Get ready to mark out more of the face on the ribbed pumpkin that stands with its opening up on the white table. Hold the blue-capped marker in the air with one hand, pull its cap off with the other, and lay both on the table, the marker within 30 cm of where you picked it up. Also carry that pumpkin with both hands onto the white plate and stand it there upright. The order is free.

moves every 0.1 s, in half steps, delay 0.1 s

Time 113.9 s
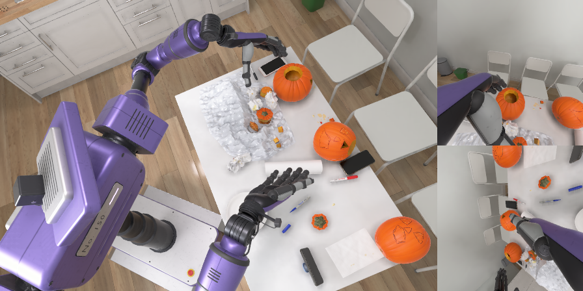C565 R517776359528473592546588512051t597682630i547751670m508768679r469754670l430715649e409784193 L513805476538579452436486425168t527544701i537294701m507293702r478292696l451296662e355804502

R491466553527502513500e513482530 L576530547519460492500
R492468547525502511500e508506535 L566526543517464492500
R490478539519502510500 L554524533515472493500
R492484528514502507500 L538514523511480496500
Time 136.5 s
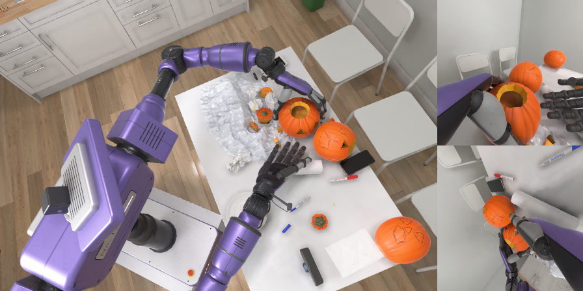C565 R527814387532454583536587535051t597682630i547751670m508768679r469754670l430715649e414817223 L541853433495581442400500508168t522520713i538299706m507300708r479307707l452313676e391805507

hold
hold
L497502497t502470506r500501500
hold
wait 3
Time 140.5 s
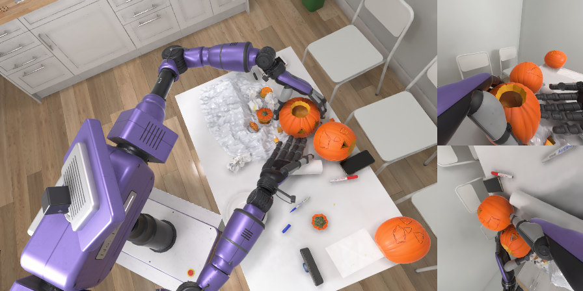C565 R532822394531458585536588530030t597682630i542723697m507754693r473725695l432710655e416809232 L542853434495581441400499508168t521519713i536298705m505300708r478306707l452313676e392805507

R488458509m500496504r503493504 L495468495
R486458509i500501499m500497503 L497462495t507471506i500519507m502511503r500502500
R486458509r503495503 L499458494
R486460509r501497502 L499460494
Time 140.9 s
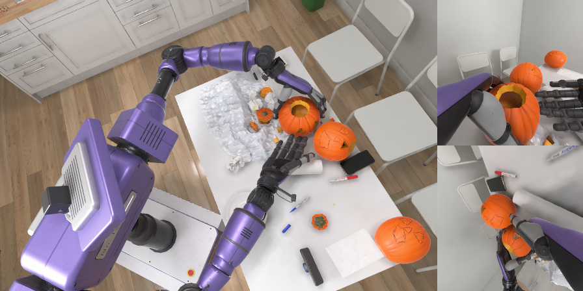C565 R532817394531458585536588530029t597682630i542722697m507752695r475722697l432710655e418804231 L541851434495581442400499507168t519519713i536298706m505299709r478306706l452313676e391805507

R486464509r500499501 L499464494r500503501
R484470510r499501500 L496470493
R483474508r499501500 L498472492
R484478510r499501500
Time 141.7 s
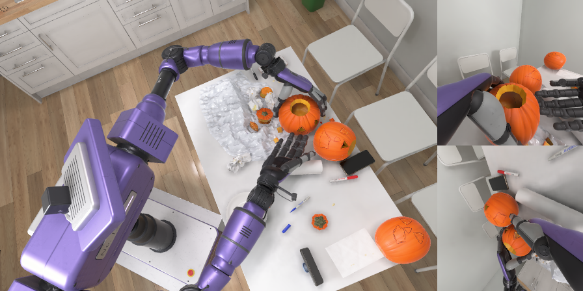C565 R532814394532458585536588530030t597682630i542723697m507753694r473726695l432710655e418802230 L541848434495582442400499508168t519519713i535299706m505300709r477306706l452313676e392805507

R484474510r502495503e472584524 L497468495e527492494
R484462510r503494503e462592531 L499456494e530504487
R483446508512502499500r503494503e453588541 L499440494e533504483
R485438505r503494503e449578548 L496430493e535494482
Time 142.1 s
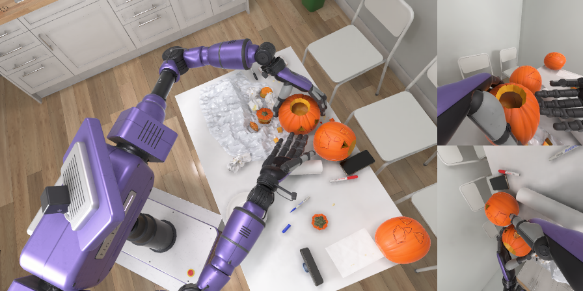C565 R532811395530459586537588529029t597682630i542723697m507752695r474723696l432710655e416805232 L542845434495581442400499507168t519519713i535299706m505300709r477306706l452313676e393808505

R487432505r502496503e452562551 L497422495e535486482
R489432506r501499502e461538545 L499424496e535480484
R489442506r499498503e469518537 L499434496e532472489
R487448507r498499502e476502530 L497440495e529466492
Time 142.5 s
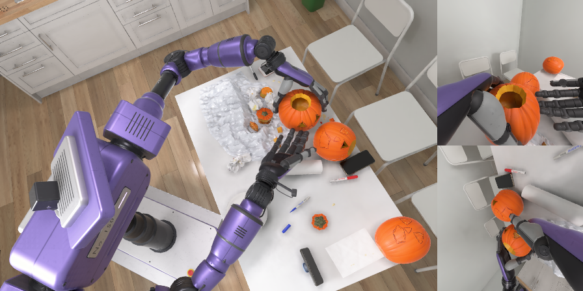C565 R532799395531459586536589529029t597682630i542723697m508752695r475723696l432710655e412804236 L542833434495581442400499507168t519520712i535299706m505300709r477306706l452313676e395808501

R487448505r496499501e477496525 L497440495e527466490
R489444504r496499500e479492527 L497436495e529464490
R487446507r496501498e479492527 L497436495e529462492
R487448507r497502497e479492527 L499438494e527462492
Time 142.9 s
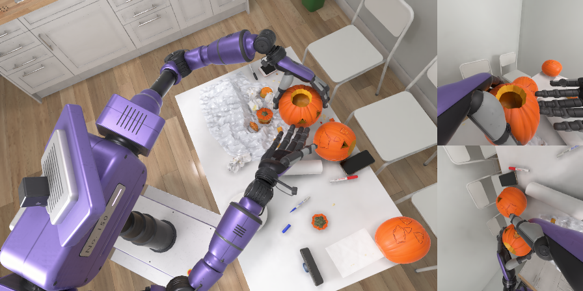C565 R532790395531458585537588530029t597682630i542723697m507752695r473725696l432710655e411793236 L541824434494581442400499508168t518520712i535299706m504300709r477306706l452313676e397804499

R489446506r499501498e479492527 L499438494e529462490
R489446504r501498500e480492529 L497438495e529462490
R487446505r504496503e480492529 L497436495e530464487
R489446504r506494505e480494529 L497438495e530464487
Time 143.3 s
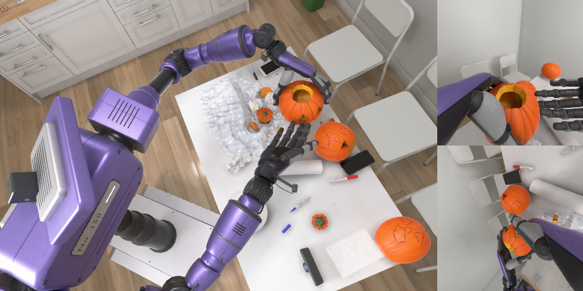C565 R532782395531458585538588530030t597682630i542723697m507753694r472726693l432710655e411782236 L541816434495582443400499508168t518520712i535299706m504300709r477306706l452313676e398800496

R489452504r507495505e476502532 L497444495e530466486
R491466504r506495505e475520534 L494458493e529478484
Re476538534 Le530492486
Rr503496503 L497482495
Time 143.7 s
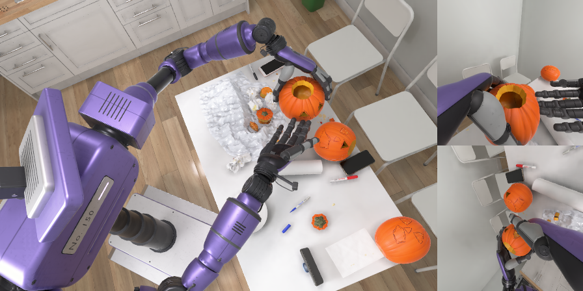C565 R531776395531458585537588530029t597682630i542723697m509751696r476724697l432710655e410774236 L541809434495582443400499507168t518520712i535299706m504300709r477306706l452313676e399798493

Rr500497501
R489480506r498501498
Rr496504496
Rr495503496
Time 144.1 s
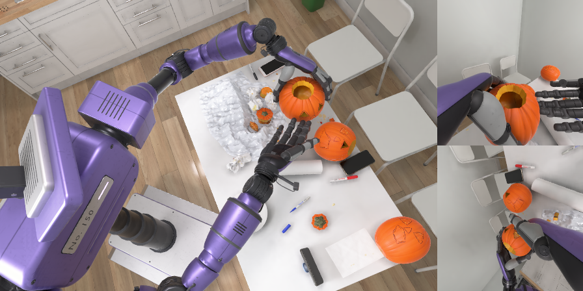C565 R532776395531458585536588530029t597682630i542723697m508752695r475725696l432710655e410774236 L542810434494582442400499508168t518520712i535299706m504300709r477306706l452313676e399799492

R486484503r495502497e482546520 L494478491
R480484494r499499501e485542505 L490478484
R474484483r502498503e485544489 L484476473
R468484474513500503500r504497503e484546475 L480476461500504498500
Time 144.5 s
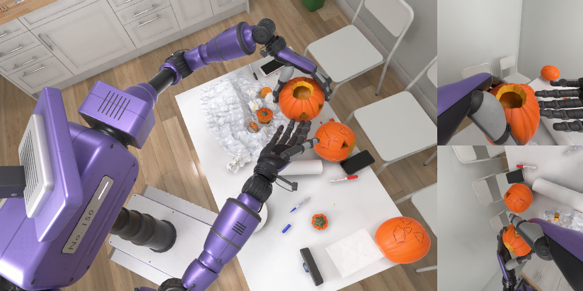C565 R530776393530458585539587530030t597682630i542723697m507753694r470727693l432710655e411771231 L541810432495582443400499507168t518520712i535299706m504300709r477306706l452313676e398800492

R461486463511500506500r505497503e485548458 L475480450500506498500
R455484454512502508500r506496503e485548448 L471480441500508498500
R448484450514502509500r505496503e477560439 L465480434499508496500
R446486448517504515500r503496502e467584440 L463478432499508496500
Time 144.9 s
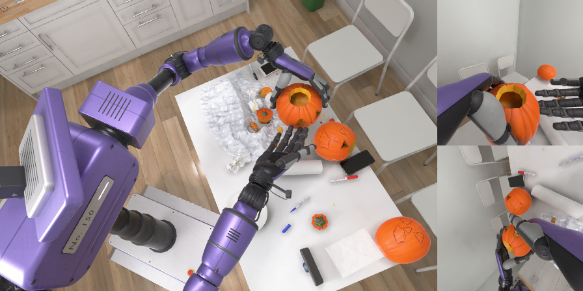C565 R524777385526460588545586526029t597682630i542723697m506752695r475724696l432710655e412766216 L536811422494582443400498509168t519520712i535299706m504300709r477306706l452313676e396802492

R439492445517504513500r501496502e455614442 L462482426498508498500
R428496442512500497500r497496502 L461482420498508498500
R426496442506496478500r496501499 L461470422497508497500
R427498444500496473500r497503498 L459470423497508497500
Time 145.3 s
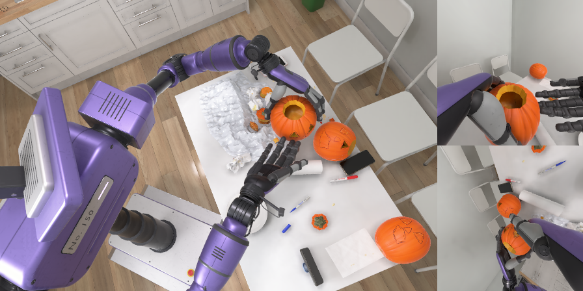C565 R517777369536460584534590529030t597682630i542723697m510752695r475720698l432710655e402789203 L528811407491582444401498514168t518520712i536300706m505300709r477307707l452313676e395803491

R427500446501494475500e462532426 L459476423
R429502444505494485500m499498501r500502499e452548437 L457486421498506498500
R432502441506494489500e450542437 L457488423498508498500
R433500443506492489500e458520427 L457490423498508498500
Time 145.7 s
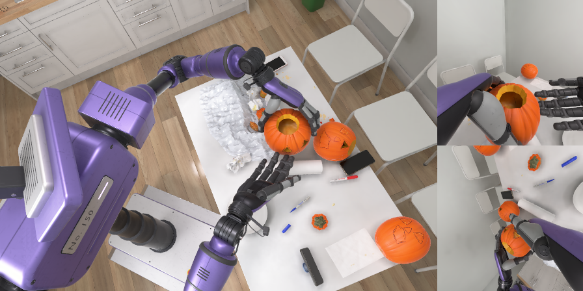C565 R505778353533460586543587524028t597682630i542723697m507750696r473723696l432710655e390803191 L520810390489582444402499517168t519520712i536299706m505300709r478307707l452313676e396804490

R435500442506492491500m500498502e461504420 L457490425496508499500
R431506443504494491500e460498419 L454496426496508499500
R429508446 L452498428
R430514448507494492500e449512431 L449502431497506497500
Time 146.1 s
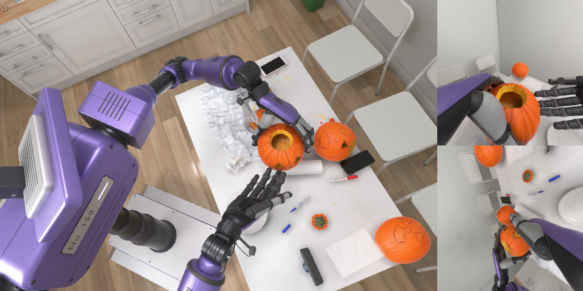C565 R494779338532461587546586522029t597682630i542723697m507751695r474724696l432710655e379808177 L511812374486582444402499522168t519520712i536299706m505300709r477307707l452313676e397805489

R432518449e430540451 L447506434497508497500
R430522450509496494500e419556466 L447510436498508498500
R428522452e420546462 L446512438
R429524454509498496500e424528453 L444514438496506499500
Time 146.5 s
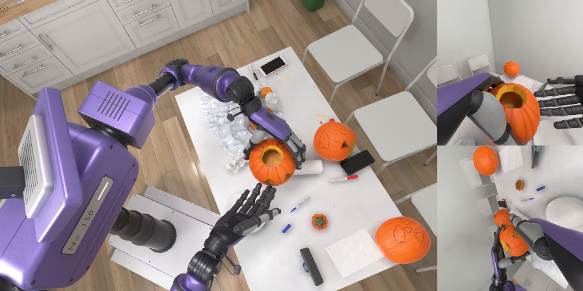C565 R482784325532462586547586520029t597682630i542723697m508751696r474724696l432710655e362820170 L501816360485582445403499526168t519520712i536300706m505300709r477307707l452313676e397807488

R431524453509500496500e427516446 L444514438498506498500
R429526454509500496500 L442516439498506498500
R429526454509498496500 L442516439498506498500
R429524454509498496500 L444516438498508498500
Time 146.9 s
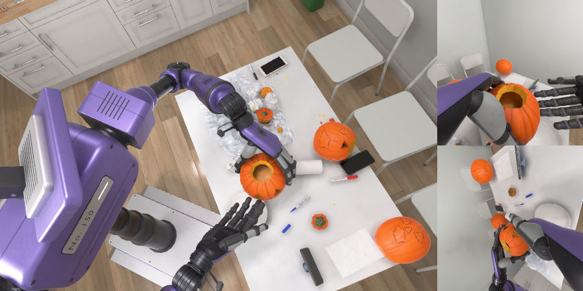C565 R469790312536462585548586519029t597682630i542723697m508751696r474724696l432710655e344826161 L489822346483582446404499529168t518520712i536300706m505300709r477307707l452313676e396811485

R429524454509500494500e416504452 L446514438498508498500
R431526455e410510462 L444516440498506500500
R436528458509498496500e420500460 L447518444496506499500
R442530465509500496500e433486453 L453520451496506499500
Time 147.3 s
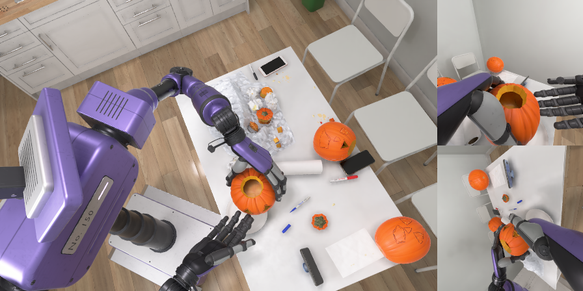C565 R456796300538461584549586517029t597682630i542723697m508751695r474724696l432710655e323830155 L478828333480582447406499533168t518520712i536300706m505300709r477307707l452313676e397816480

R449534472e445478454 L460526457
R456536477509498496500e456474456 L465528462498504498500
R464540483e471472459 L471528469
R471540490e484472465 L479530478
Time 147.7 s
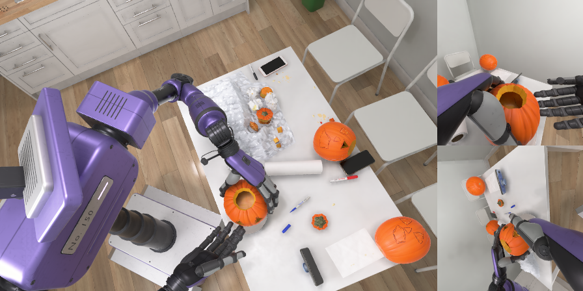C565 R448804291541461583549586516029t597682630i542723697m509752695r474724696l432710655e309829149 L471837324479582447407500536168t518520712i536300706m505300709r477307707l452313676e394823475

R479538498e499472467 L485530487498502500500
R484534503507496496500e510472471 L488528492
R489530504e517474474 L493522495
R489524506e523472475 L493518497
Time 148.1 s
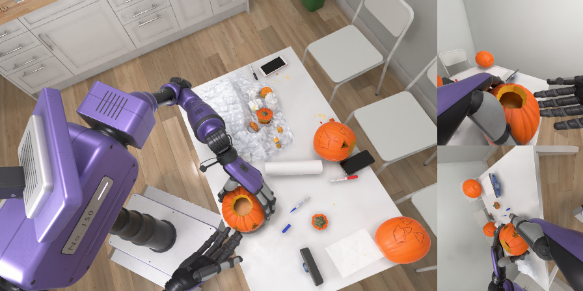C565 R445813288540461583550585516029t597682630i542723697m509752695r474724696l432710655e304828147 L468845321478582447407499537168t518520712i536300706m504300709r477307707l452313676e390825473

R492520510e528474476 L493512497
R492512512e532476479 L496506499
R492506512e534476478 L496500501
R495504513e535476480 L497498503
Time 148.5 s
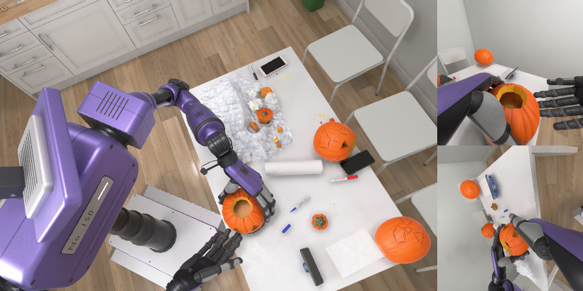C565 R445818287540461583550585516029t597682630i542723697m509752695r474724696l432710655e303828146 L468850320478582447407499537168t517520712i536300706m504300709r477306707l452313676e388827473

R495502513e537476480 L497496503
R493498514e537476480
Re537476480 L496494501
hold
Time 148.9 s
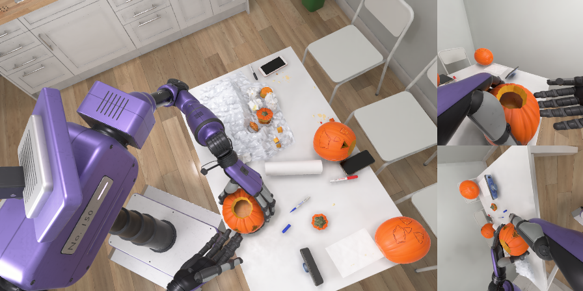C565 R445819288540461583550585516029t597682630i542723697m509750696r474724696l432710655e303828146 L468851320478582447407500537168t518520712i536300706m504300709r477307707l452313676e387826473

hold
R490496508
R484494503
R476494495
R468496486
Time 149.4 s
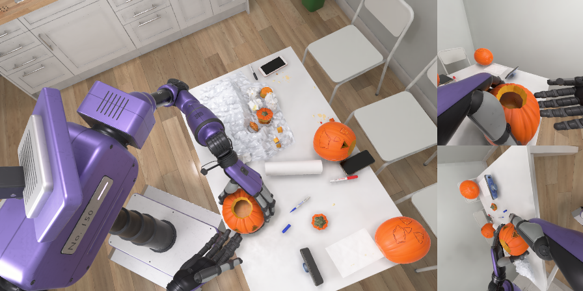C565 R443819287540460582551585517029t597682630i542723697m509751696r474724696l432710655e302826144 L468851320478582447407499537168t519520712i536300706m505300709r477307707l452313676e387827473

R467496480m498498502e512448448
R469496478e512446448 Lt505470506r501502501
R474496485m500499501e516454458
R482496492e522462469
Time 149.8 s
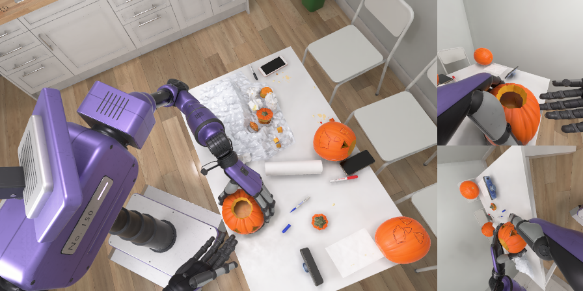C565 R438819282539458582550584519027t597682630i542723697m507748698r474724696l432710655e297820138 L468851320478581446407499537168t520520712i536300706m505300709r478307707l452313676e387827473

Re528472478 Lt504470506r500501500
hold
hold
hold
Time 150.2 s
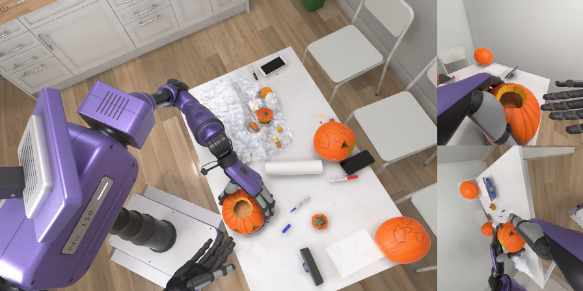C565 R436819281539458582550584520027t597682630i542723697m507748699r474724696l432710655e298818136 L468851320478581446407499537168t520520712i536300706m505300709r478307707l452313676e387827473

Lt503470506r501502501
hold
R495496505
R493496506 Lr501501500
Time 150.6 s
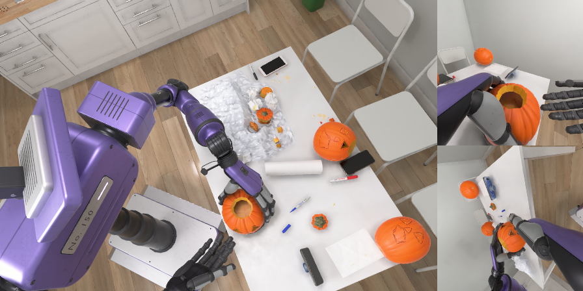C565 R436819281539458582550584520027t597682630i542723697m507748699r474724696l432710655e298818136 L468851320478581446407499537168t519520712i536300706m505300709r478307707l452313676e387827473

hold
hold
hold
R498492502 L498500500t502485504i500509504m501505501r500501500l499498498
R500488498 Lt501500500i500500501m500500501r500500501l500499500
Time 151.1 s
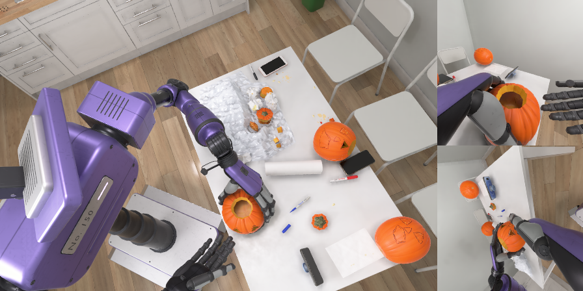C565 R436819281539458582550584520027t597682630i542723697m507748699r474724696l432710655e298818136 L468851320478581446407499537168t519520712i536300706m505300709r478306707l452313676e387827473

R501480494 L496500501t500501499i500498499m500498499r500498499l500498499
R504472489e528472478 Lt500502498i500498497m500497497r500497498l500495497
R505462485e533462471 Lt500503498i500497496m500497496r500496496l500495497
R508456480e534456468 Lt501509496i500496496m501494493r500489490l500491493
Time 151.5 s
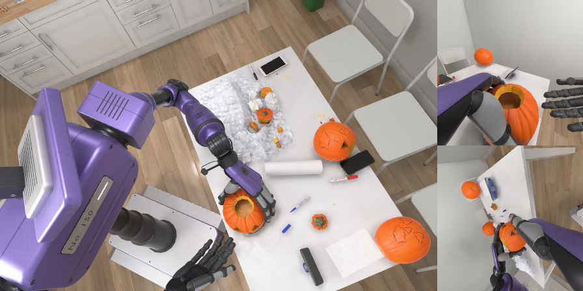C565 R437814279539458582550584520027t597682630i542723697m507748699r474724696l432710655e299815134 L468851320478581446407500537168t519522711i536297704m505297707r478303705l452311674e387827472

R510452479e534454466 L497500505t509517493l500487490
R508452482e536454468 L499494506t510515494m501497497r500492494l500489491
R507458484e533458471 L502486510t504510495m501500500l499493494
R504466489e529462475 L503478516t498505497
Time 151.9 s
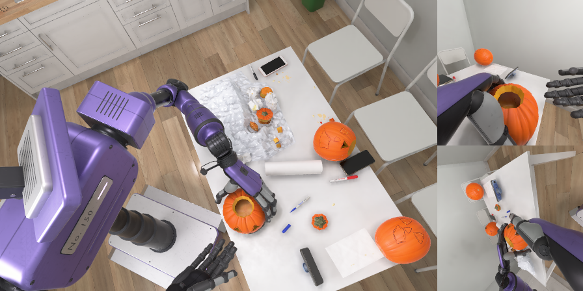C565 R440805273539458582550585519027t597682630i542723697m507748699r474724696l432710655e301808129 L468850320479582446407500537168t528539704i536293701m506292701r478293696l451298664e387826473

R503476493e527470482 L507466523t498503498
R500484498e524478487 L508454529
Re523486491 L511444532t501501499
R497496505 L511436534
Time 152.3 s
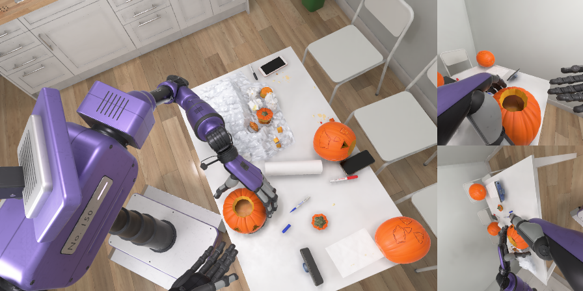C565 R441801271539458582550584519027t597682630i542723697m507748699r474724696l432710655e302805127 L470842325479581446407500537168t526543702i536293701m507293702r478292696l451296662e390821478

L512430538
L515428540
L511438534e545470509
L508452527
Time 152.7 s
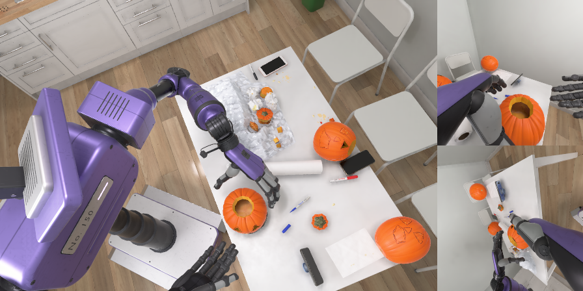C565 R441801271538458582550584520027t597682630i542723697m507748699r474724696l432710655e302806127 L473828333479582446407500536168t526543701i536293701m507293702r478292696l451296662e394813484

L506466517
L503480512
L502490508
hold
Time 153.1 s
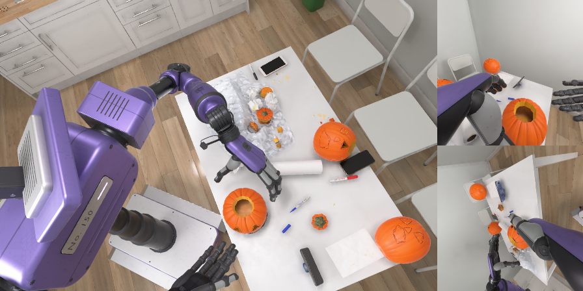C565 R441801271539458582550584520027t597682630i542723697m507748699r474724696l432710655e302805127 L474822336479582446407500537168t526543701i536293701m507293702r478292696l451296662e396810485

hold
hold
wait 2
L497500503
hold
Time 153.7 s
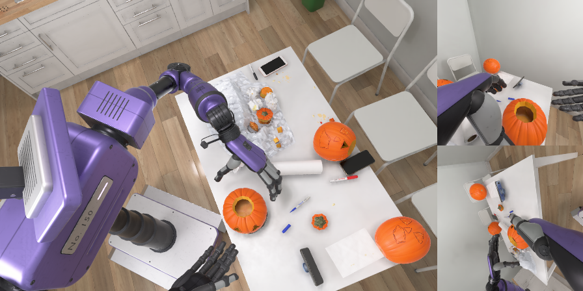C565 R441801271539458582550584520027t597682630i542723697m507748699r474724696l432710655e302805127 L474822336478582446407500537168t526543701i536293701m507293702r478292696l451296662e396810485

hold
hold
Lt500500501i500501501
Lt500495505i500507507m500504504r500501501l500501500
Lt502488509i500515513m500512509r500507506l500504504
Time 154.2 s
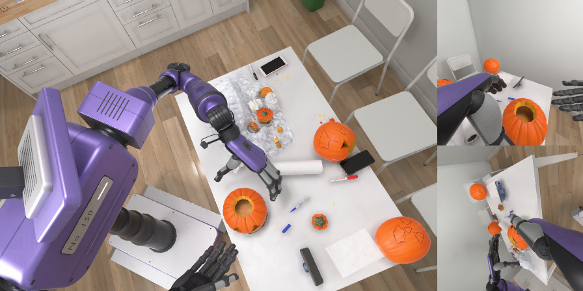C565 R441801271538458582550584520027t597682630i542723697m507748699r474724696l432710655e302805127 L474822336478582446407500537168t526543702i536294702m507293702r478292696l451296662e396810485

Lt500480512i501517513m500519514r500507508l500511509
Lt500480510i501516509m500512510r500514511l499513510
Lt502487506i500512505m500513508r500518512l498510508
Lt500494502r500512507l499506505
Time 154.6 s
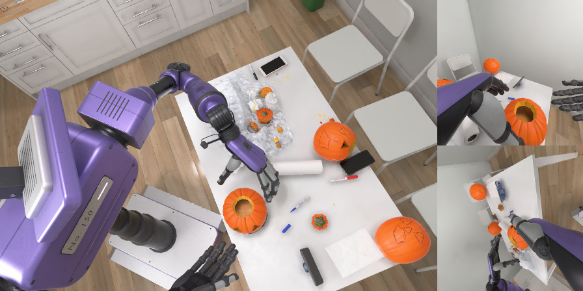C565 R441801271539458582550584520027t597682630i542723697m507748699r474724696l432710655e302805127 L474822336478582447407500537168t526522715i537313716m507310716r478304706l451310674e396810486

Lr500508504l501508505
Lt499500500r500503501
hold
Lt500491502i500508502m500504500r500504500l500504502
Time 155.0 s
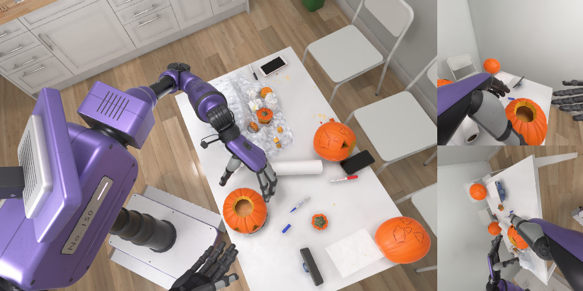C565 R441801271538458582550584520027t597682630i542723697m507748699r474724696l432710655e302805127 L474822336478582446407500537168t526519716i537317718m507317719r478315713l451318679e396810486

L500500510502502500500t500488502i500517502m500512500r500512500l500509505
L502502520502504498500t500487501i500515501m500512500r500512500
L506508538503508497500t500489500i500510500m500512500r500513500
L509514553507514496500t500490499i500510499m500512500r500513500l500504502
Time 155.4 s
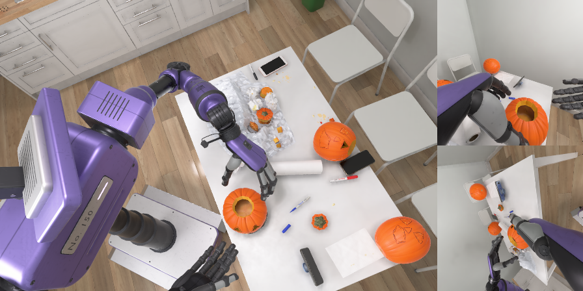C565 R441801271538458582550584520027t597682630i542723697m507748699r474724696l432710655e302805127 L475823339478582448408500539147t527505718i537334720m507329719r478328713l451327684e394808488

L515518572511520496500t500490500i500511500m500512500r500513500l500505502
L518522586513522495500t500489500i500511500m500512500r500513500l500505502
L512524587512524491500t499488500i500512500m500512500r500513500l500504502
L501526580510524490500t500490500i500511500m500512500r500512500l500508504
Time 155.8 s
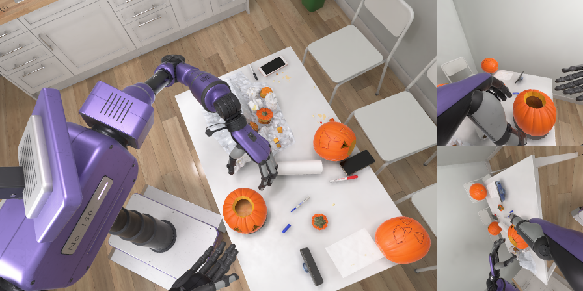C565 R441801271538458582550584520027t597682630i542723697m507748699r474724696l432710655e302805127 L478827355475587458415501552119t527491718i537348720m507344719r478345713l451332686e388801494

L488526566510524488500t500490500i500511500m500512500r500512500l501516504e493490508
L478528552509526486500t500490500i500505500m500510500r500505500l501508503
L468528542507526484500t500492500i500504500m500505500r500505500l500509501
L460528535505526485500t500498500m500503500l500509500
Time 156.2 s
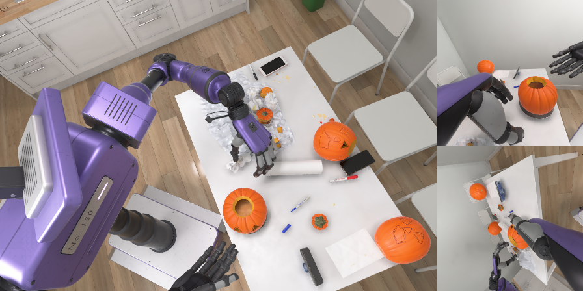C565 R441801271538458582550584520027t597682630i542723697m507748699r474724696l432710655e302806127 L476833369479592466426508567093t526478718i537359719m507359719r478357713l452344691e377803495

L456526532504526483500t500503500i500501500m500501500l500511500
L457528530504526483500t500498500i500503500m500502500
L457528528505526485500t500498500i500501500m500501500
L459528527503526487500t500496500i500502500m500501500
